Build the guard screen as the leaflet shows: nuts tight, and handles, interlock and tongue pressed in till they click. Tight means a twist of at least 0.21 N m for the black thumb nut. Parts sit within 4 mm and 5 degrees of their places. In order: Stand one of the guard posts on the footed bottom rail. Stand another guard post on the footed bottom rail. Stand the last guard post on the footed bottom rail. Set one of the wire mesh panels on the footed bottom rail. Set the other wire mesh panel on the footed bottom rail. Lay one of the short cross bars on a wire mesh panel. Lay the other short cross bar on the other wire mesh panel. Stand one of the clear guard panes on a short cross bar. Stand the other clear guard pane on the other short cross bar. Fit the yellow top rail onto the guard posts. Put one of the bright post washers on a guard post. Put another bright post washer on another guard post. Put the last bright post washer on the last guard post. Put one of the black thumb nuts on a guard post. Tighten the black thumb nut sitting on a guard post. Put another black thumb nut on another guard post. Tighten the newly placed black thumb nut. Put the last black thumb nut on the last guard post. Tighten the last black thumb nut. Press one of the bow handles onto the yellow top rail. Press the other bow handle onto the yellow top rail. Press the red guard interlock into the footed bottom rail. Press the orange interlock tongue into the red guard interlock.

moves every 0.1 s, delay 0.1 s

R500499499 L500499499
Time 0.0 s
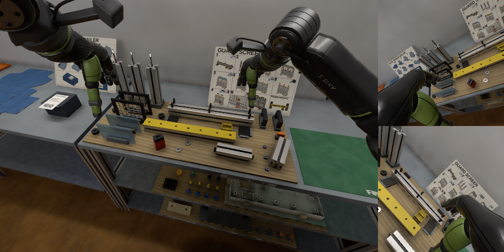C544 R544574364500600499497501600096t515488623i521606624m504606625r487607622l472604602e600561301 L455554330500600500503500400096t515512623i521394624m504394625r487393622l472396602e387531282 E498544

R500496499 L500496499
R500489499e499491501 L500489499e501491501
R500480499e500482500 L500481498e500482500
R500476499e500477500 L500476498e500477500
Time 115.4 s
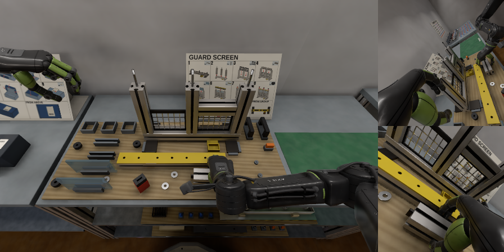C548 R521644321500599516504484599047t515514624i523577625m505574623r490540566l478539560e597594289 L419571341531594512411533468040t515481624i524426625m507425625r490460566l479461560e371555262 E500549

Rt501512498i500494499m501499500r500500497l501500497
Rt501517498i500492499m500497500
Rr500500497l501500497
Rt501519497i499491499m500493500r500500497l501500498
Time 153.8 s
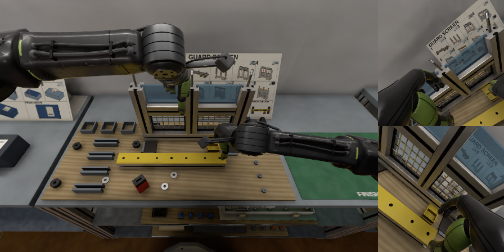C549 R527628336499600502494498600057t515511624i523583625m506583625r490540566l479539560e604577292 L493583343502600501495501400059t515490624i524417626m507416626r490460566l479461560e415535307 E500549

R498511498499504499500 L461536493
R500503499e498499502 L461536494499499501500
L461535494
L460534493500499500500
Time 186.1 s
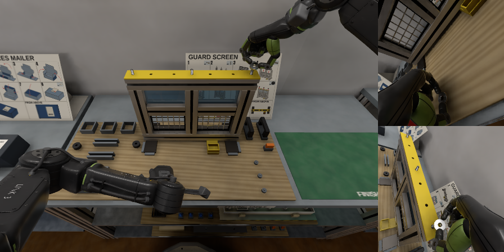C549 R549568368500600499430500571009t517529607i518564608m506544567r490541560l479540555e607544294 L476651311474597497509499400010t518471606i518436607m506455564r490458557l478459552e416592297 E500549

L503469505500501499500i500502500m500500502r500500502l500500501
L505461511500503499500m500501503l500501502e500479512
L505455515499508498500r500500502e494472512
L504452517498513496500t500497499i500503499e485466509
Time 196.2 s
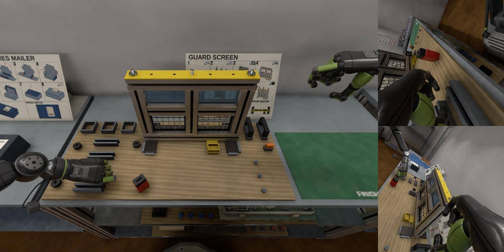C549 R585571341468594512412466533025t516519606i517575608m506544574r490540566l478539559e630555260 L423651319504590544401499511021t516478607i517428608m506457574r490460566l479461559e368566249 E500549

L500509499
L500505499
hold
hold
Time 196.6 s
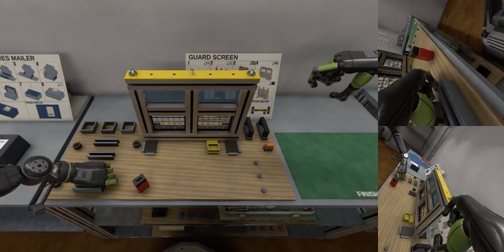C549 R585571341468594512412466533025t516519606i517575608m506544574r490540566l478539559e630555260 L423654319504590544401499511021t516478607i517428607m506457574r490460566l479461559e368568250 E500549

Lt501494499i501506500
Lt501493500i500503500
Lt500497499i500503499m500500499r500500499l500500499
Lt500499499i500503499m500500497r500500497l501500497
Lt500500499
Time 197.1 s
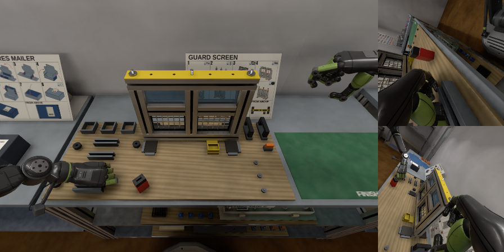C549 R585571341468594512412466533025t516519606i517575608m506544574r490540566l478539559e630555260 L423654319504590544401499511014t517473606i517430607m506457573r490460565l478461559e368568250 E500549

Li500503500m500500497r500500497l501499497
Lt500498500i500503500m500500497r500500497l501499498
Li500503500m500500497r500500497l500500498
Lt500498500i500503500m500500497r500500497l500500498
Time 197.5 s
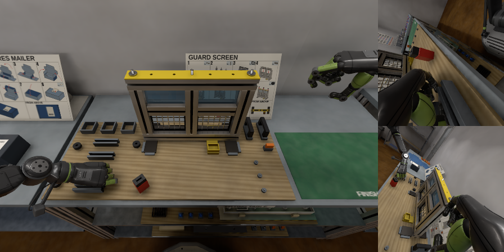C549 R585571341468594512412466533025t516519606i517575608m506544574r490540566l478539559e630555260 L423654319504590544401499511011t517471605i517433607m506457569r490460561l479460555e368568250 E500549

Lt500498500i500503500m500500497r500499498
Lm500500497r500499498l500499499
Lt501498500m500499498l500499499
Lt501497499i501503499r499499499
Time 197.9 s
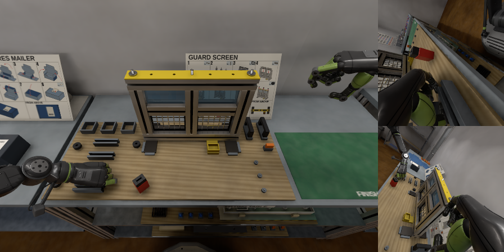C549 R585571341468594512412466533025t516519606i517575608m506544574r490540566l478539559e630555260 L423654319504590544401499511010t517470606i518435607m506456565r490459558l479460553e368568250 E500549

Lm500499499l500499499
Lr500499499
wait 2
L499496499
L500491499
L501485500i500503500
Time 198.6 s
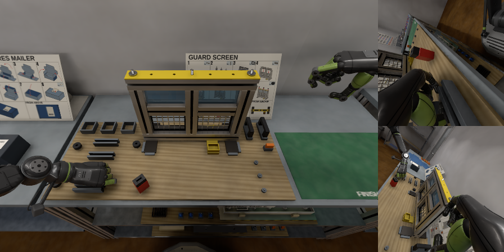C549 R585571341468594512412466533025t516519606i517575608m506544574r490540566l478539559e630555260 L423653319504590543401499511010t518470606i518435607m506455564r490458557l478459552e368567249 E500549

L502479501499498499500t500499500i500502500m500500501r500500501l500501501
L509472503498496499500m500501502r500500502l501501502
L517465507497493499500t500498500m500501503
L523461510496491498500r500500502
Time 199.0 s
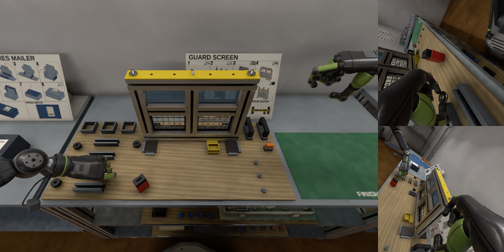C549 R585571341468594512412466533025t516519606i517575608m506544574r490540566l478539559e630555260 L426644320503591542400500507009t518470606i518436607m506456566r490458559l479460553e368564248 E500549

L527459511495491498500
L529459511495491498500
L529459511495490498500
L530459511495490498500
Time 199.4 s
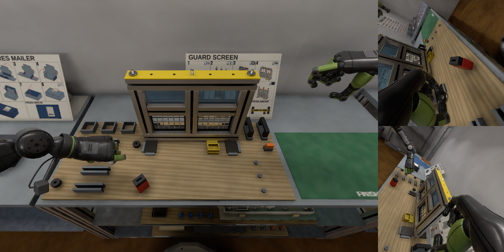C549 R585571341468594512412466533025t516519606i517575608m506544574r490540566l478539559e630555260 L437627326500593536400503493009t518470606i518435607m506456567r490458560l479460554e368563252 E500549

L530459511495490498500
L530459510495490498500
L529459509495490498500
L528458509495490498500e514496533
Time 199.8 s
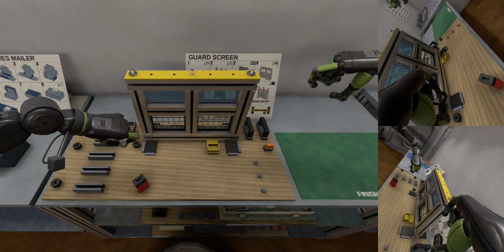C549 R585571341468594512412466533025t516519606i517575608m506544574r490540566l478539559e630555260 L451607331497596528403504476009t518470606i518435607m506456567r490458560l479460554e372564265 E500549

L529458508495490498500e516492535
L529460511495490498500e519490537
L530463515495490498500e523490539
Re500497500 L531465520495490498500e529490541
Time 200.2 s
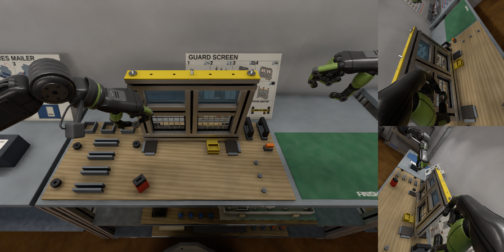C549 R585571341468594512412466533025t516519606i517575608m506544574r490540566l478539559e630555260 L464590336496598520408504462009t518470606i518435607m506456567r490458560l479460554e381560281 E500549

L531468524495490498500
L531471526495490498500
L532473527496490498500
L532473528496490498500
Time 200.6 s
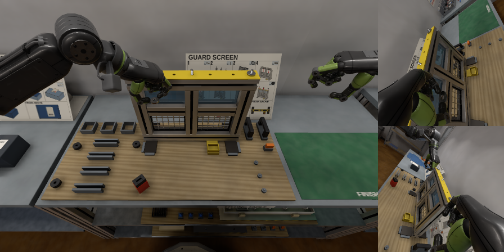C549 R585571341468594512412466533025t516519606i517575608m506544574r490540566l478539559e630554259 L476580346497599512414503450009t518470606i518435607m506456567r490458560l479460554e391556294 E500549

L532474528496490498500
L532476529496490498500
L532479529496491498500t500497498i500503499l500500501
L529484527497492498500
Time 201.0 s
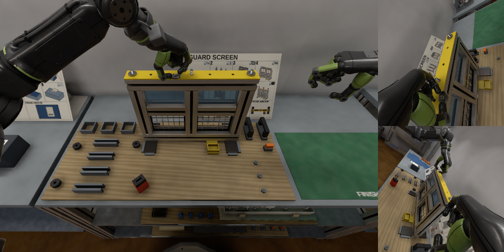C549 R585571341468594512412466533025t516519606i517575608m506544574r490540566l478539559e630554259 L491569359498600505422501437009t518470606i518435607m506456567r490458560l479460554e409549306 E500549

L524490523498493499500m500500499r499500499l500500499
L515501514499495499500t500496499i501504499r499500498
L506509507500497499500m500499498l500499498
L500509502500498499500t500497499
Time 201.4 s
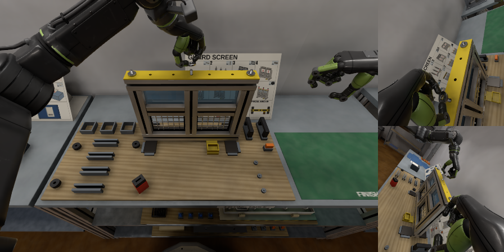C549 R585571341468594512412466533025t516519606i517575608m506544574r490540566l478539559e629554259 L500567368499600501428500430009t517470606i518435608m506456566r490458559l478460553e423545311 E500549

Lt500498499i500502499
Lm500501501r500500501l501501501
Lm500501502
Ll501501502
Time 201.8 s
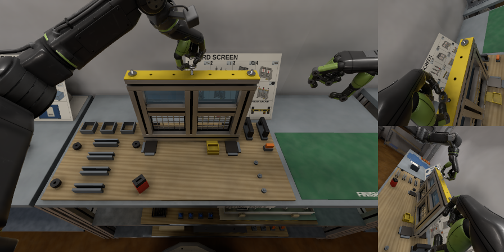C549 R585571341468594512412466533025t516519606i517575608m506544574r490540566l478539559e630554259 L500569368500600500429500429009t517470606i518436608m506456566r490458559l479460554e424546311 E500549

L499501499
L498503500
L498504500
L498505499
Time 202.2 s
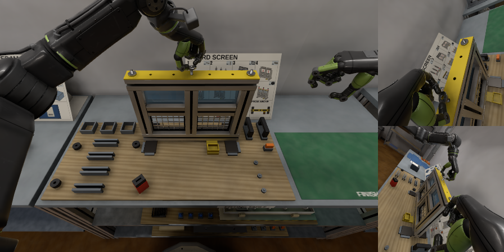C549 R585571341468594512412466533025t516519606i517575608m506544574r490540566l478539559e630554259 L500570368499600501429500429009t517470606i518436608m506456567r490458560l479460555e424547311 E500549

L498505498
L499505498e500501500
L499505499
L499504499
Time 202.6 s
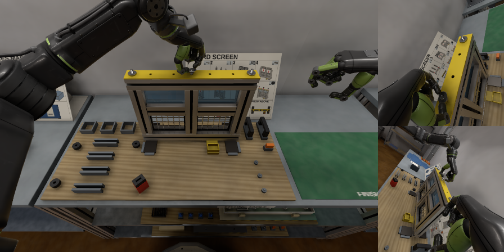C549 R585570341468594512412466533025t516519606i517575608m506544574r490540566l478539559e630554259 L500572368499600501429500429009t517470606i518436608m506456567r490458560l479460555e423547311 E500549

L499503499
L499503499
hold
hold
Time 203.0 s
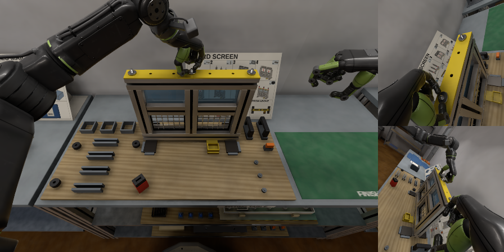C549 R585570341468594512412466533025t516519606i517575608m506544574r490540566l478539559e630554259 L500574368500600501429500429009t517470606i518436608m506456567r490458560l479460555e423548311 E500549

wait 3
L498499499
hold
hold
L498499498
hold
Lt500498499m500500501r500500501
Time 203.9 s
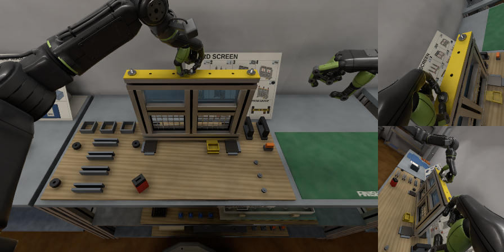C549 R585570341468594512412466533025t516519606i517575608m506544574r490540566l478539559e630554259 L500574368500600501429500429009t517470606i518436608m506456567r490458560l479460555e422548311 E500549

Lt500499500i500501500m500500501r500500501
Lt500501500i500499500m500500499r500500499
Lt500504501i500497500m500500499r500500499
Lt499506500i499494500
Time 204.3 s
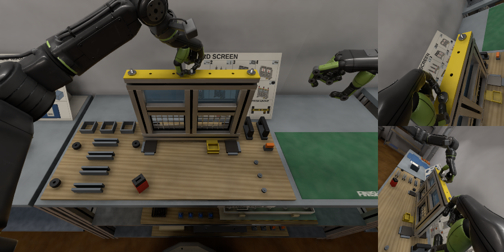C549 R585570341468594512412466533025t516519606i517575608m506544574r490540566l478539559e630554259 L500574368499600501429500429009t517470606i518435608m506456567r490458560l479460555e422548311 E500549

Lt499506500i499494500m500500503r500500502l500500502
Lm500500505r500501504
Lt500502500m500500506r500501505
L499496499r500501503l500500502
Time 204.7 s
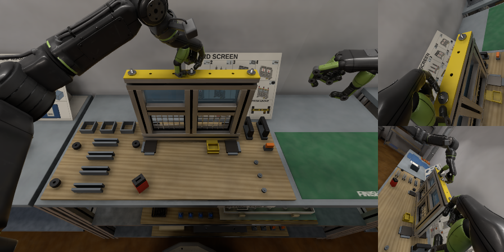C549 R585570341468594512412466533025t516519606i517575608m506544574r490540566l478539559e630554259 L500574368499600501429500429019t516477607i517429608m506456571r490459563l478460556e422548311 E500549

L499484499r500500502
L498473496500499500500m500500501r500500501l500500502
L492477482500494500500
L484488467500488500500
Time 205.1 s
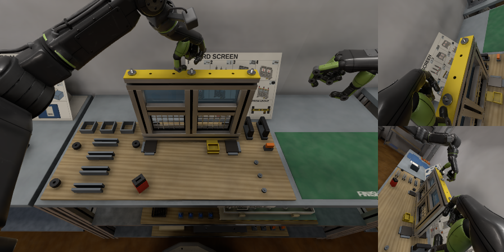C549 R585570341468594512412466533025t516519606i517575608m506544574r490540566l478539559e630554259 L499568368499600500430500429019t516477607i517429608m506456574r490459565l478460558e423545311 E500549

L476502461500485500500l501501501e467498488
L471513462500485500500
L468520466499485500500
L466524471499485500500
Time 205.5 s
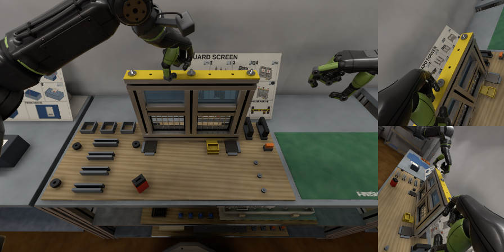C549 R585571341468594512412466533025t516519606i517575608m506544574r490540566l478539559e630554259 L489570352500600501447501415019t516477607i517429608m506456574r490460566l479461560e406546305 E500549

L463524476499485500500
L461525480499485500500
L459525484500485500500
L458525487500485500500
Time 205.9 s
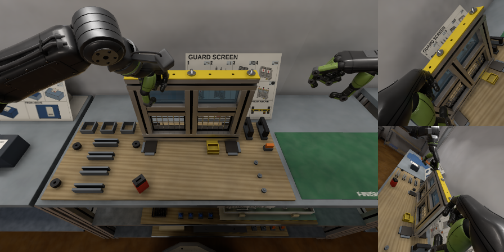C549 R585571341468594512412466533025t516519606i517575608m506544574r490540566l478539559e630554259 L474580342500600500468500405019t516477607i517429608m506456574r490460566l479461560e393552295 E500549

L458526491499485500500
R499499499 L458527495499485501500e477508475
L459528500500485501500
L461528504500485500500
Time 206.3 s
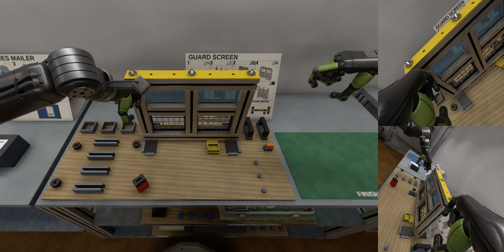C549 R585571341468594512412466533025t516519606i517575608m506544574r490540566l478539559e630554260 L458591339500600500487500401019t516477607i517429608m506456574r490460566l479461560e384555287 E500549

L466530513500485500500
L473532522500485500500
L485532529500485500500
L495530532500485500500
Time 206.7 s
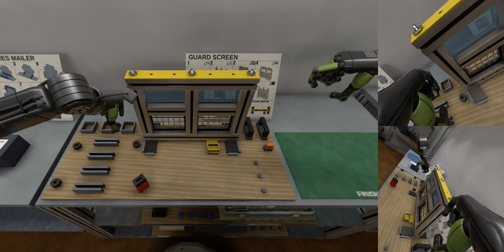C549 R585571341468594512412466533025t516519606i517575608m506544574r490540566l478539559e630554260 L443606346500600499513499401020t516477607i517429608m506456574r490460566l479461560e382562282 E500549

L502528526501487501500
L504524516501490501500e516510516
L503514507
L501503501501498500500
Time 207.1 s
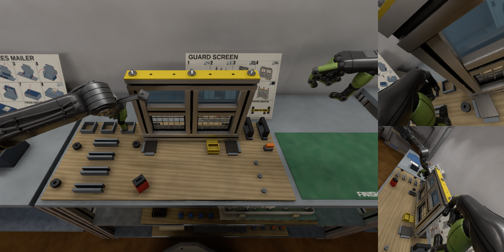C549 R585571341468594512412466533025t516519606i517575608m506544574r490540566l478539559e630554259 L443618355499600499529499404020t516477607i517429608m506456574r490460566l479461560e387566288 E500549

hold
L499499499
hold
Lt501502504i500497506m500500505
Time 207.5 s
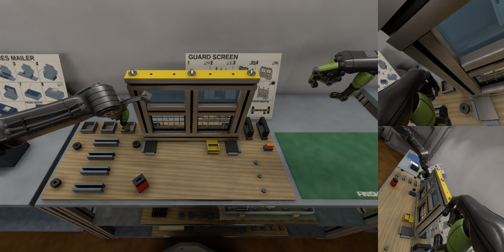C549 R585570341468594512412466533025t516519606i517575608m506544574r490540566l478539559e630554260 L443618356499600500530500405020t516477607i517429608m506456574r490460566l479461560e388567288 E500549

Lt501511513i501486515m499495523
Lt502523517i503474516m499472544
Lt498530512i506475510m500448543
Lt498523503i506482501m501445525
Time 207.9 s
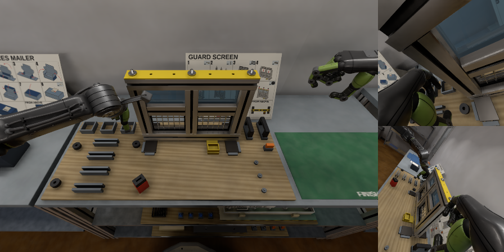C549 R585571341468594512412466533025t516519606i517575608m506544574r490540566l478539559e630554259 L443618356499600500530500405054t518494623i518407625m505442611r490460566l479461560e388567288 E500549

Lt498511499i504492499m501466506
Lt499505499m501484500
hold
hold
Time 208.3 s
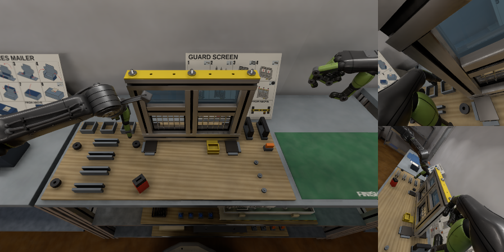C549 R585571341468594512412466533025t516519606i517575608m506544574r490540566l478539559e630554259 L443618356499600500530500405096t515512623i523395625m506395625r490460566l479461560e388567288 E500549

hold
L494508495t500495501i500504501m500505500
L491519492t500496501i500502501m500502500l500500499
L495528492t500493501i500503501m500504500l500499500
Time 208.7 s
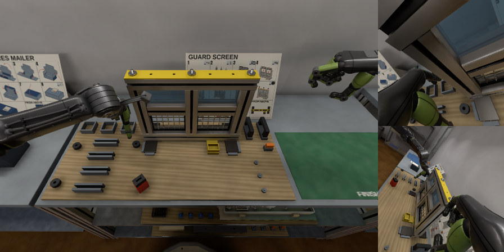C549 R585571341468594512412466533025t516519606i517575608m506544574r490540566l478539559e630554259 L442621355499600500530500405096t515510624i523397625m506396625r490460566l479461560e386568286 E500549

L502531494t500486500i500512500m500512500l500499500
L505528501t500487500i500512500l500500501
L505523507t500488500i500509499m500512500l500501500
L503518507t500487500i501509499m500512500
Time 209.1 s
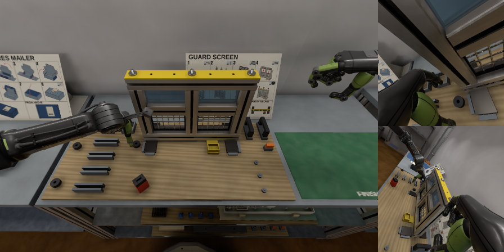C549 R585571341468594512412466533025t516519606i517575608m506544574r490540566l478539559e630554260 L443632354499600500530500405075t515497624i523408626m506407625r490460566l479460560e388573286 E500549

L501515503t500488500i500512500m500512500
L499508500t500494500i500513500m500511500e501500501
Lt500497500i500505500m500505500
Lt500501500i501500500m500501500
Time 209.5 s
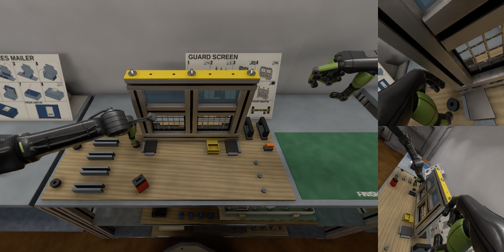C549 R585571341468594512412466533025t516519606i517575608m506544574r490540566l478539559e630554259 L444639356499600500530500405049t515484624i523421625m506421625r490460566l478461560e390575287 E500549

Lt500496500i500501500m500502500r500500499l501500499
Lt500498500r500500501l501500500
Lt500497500r500501500
L500505499t500498500i500501500m500501500r500500501
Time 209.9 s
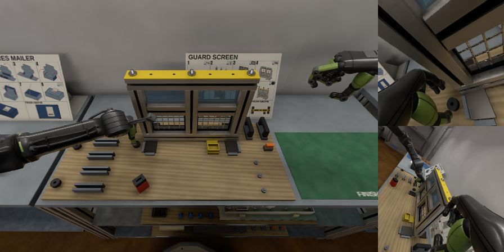C549 R585571341468594512412466533025t516519606i517575608m506544574r490540566l478539559e630554259 L443639356499600500530500405043t515482624i524423625m506424625r490460566l479461559e390575288 E500549

L500515499t499500500
L500522498
L499521499t500501500m500499500
L499516499500501499500
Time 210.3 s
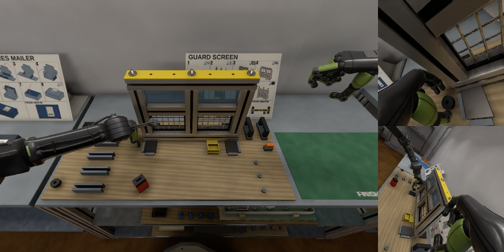C549 R585571341468594512412466533025t516519606i517575608m506544574r490540566l478539559e630554259 L444647356499600500530500405042t515482624i524424625m506425625r490460566l479461560e391579287 E500549

L499512499
L499508499500500500500
hold
hold
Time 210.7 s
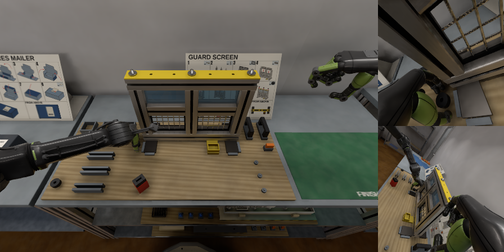C549 R585571341468594512412466533025t516519606i517575608m506544574r490540566l478539559e630554259 L444650356500600499529499404043t515482624i524424625m506424625r490460566l479461560e392581287 E500549

Lt500494500i500506500m500506500
L499499499t500488500i500512500m500512500
Lt500495500i500506500m500506500
Lt500494499m500502499r500500499
Lt501490497i499503499m500503498r500500497l500500498
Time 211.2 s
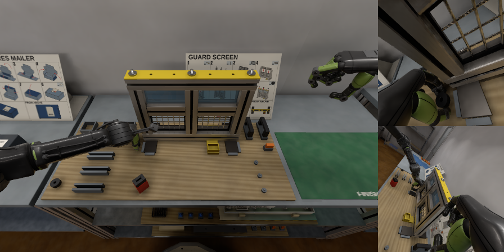C549 R585571341468594512412466533025t516519606i517575608m506544574r490540566l478539559e630554260 L444650356500600499529499404028t515475625i524432625m506432626r490460566l479461560e392581287 E500549

Lt501488497i499505499m500505498
Lm500506499r500500497l501500497
Lt500492499r500500497
Lt500492498r500500497l501499497
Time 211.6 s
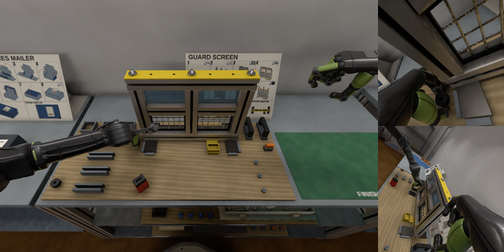C549 R585571341468594512412466533025t516519606i517575608m506544574r490540566l478539559e630554259 L444650356500600499529500404025t515472624i523432625m506432625r490460563l479461557e392581287 E500549

Lt500491498m500505498r500500497
Lr500500497l500500498
L499498499l500500498
L499490499500499500500r500499497l500500498
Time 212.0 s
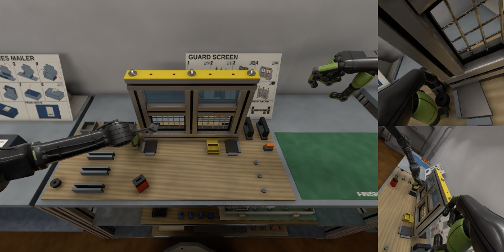C549 R585571341468594512412466533025t516519606i517575608m506544574r490540566l478539559e630554259 L444650356500600499529500404025t515473624i523432625m506432625r490460560l479460554e392581287 E500549

L499479499500497500500
L496469495500491500500
L492463491500485500500r499499499l500499499e496486503
L491458490500482500500e497485504
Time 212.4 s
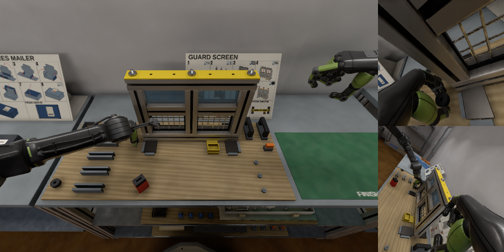C549 R585571341468594512412466533025t516519606i517575608m506544574r490540566l478539559e630554259 L443641354500600500538500408025t515473624i523432625m506432625r490459557l479460552e390576287 E500549

L490458488500482500500e498486504
L490458487500482500500r500498499l500499499e500486505
L491458488499481500500e500485506
L492457488499481500500
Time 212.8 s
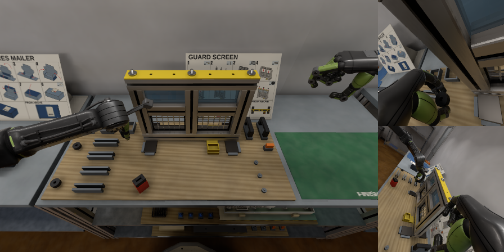C549 R585571341468594512412466533025t516519606i517575608m506544574r490540566l478539559e630554259 L439625351500600500559500419025t515473624i523433625m506432625r490458556l478459551e389572288 E500549

L494457489499481500500
L496456489499481500500e507475513
L499456490499481500500e507464514
L502455492500482500500e510449515
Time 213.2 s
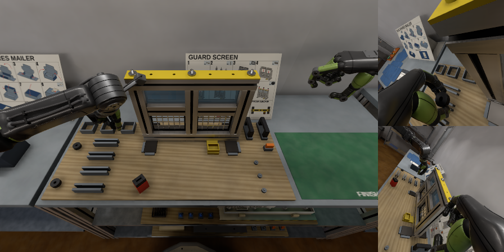C549 R585571341468594512412466533025t516519606i517575608m506544574r490540566l478539559e630554259 L437604346500600500581500442025t515473624i523433625m506432625r490457556l478459551e392560294 E500549

L505456494500482500500e514437512
L508456498499481500500e522434511
L512457501499480500500e528440509
L516458505500481500500e534447508
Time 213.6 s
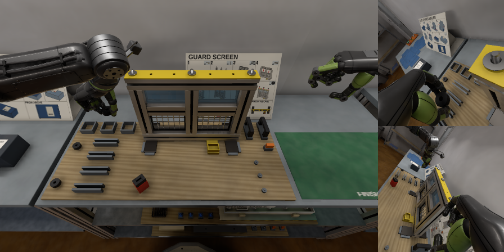C549 R585571341468594512412466533025t516519606i517575608m506544574r490540566l478539559e630554259 L440586345500600499594499466025t515473624i523433625m506432625r490457556l478459551e400533298 E500549

L517461510500482500500e538455507
L518463516500482500500e543461507
L518466520500481500500e548467507
L517470525500481500500e553475507
